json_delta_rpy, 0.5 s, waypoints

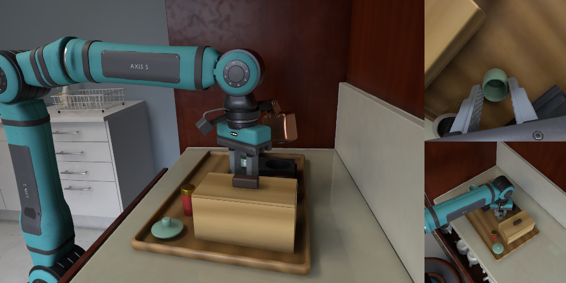R 639 -10 49, 0 0 -100, -82 57 0, 34. Camera 736 -555 311, -27 91 -30, 96 27 -6

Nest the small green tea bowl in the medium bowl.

{"arm": {"position": {"x": -3.8, "y": 30.9, "z": 36.5}, "rotation": {"roll": 0.0, "pitch": 0.1, "yaw": 10.4}, "grip": 0.26}}
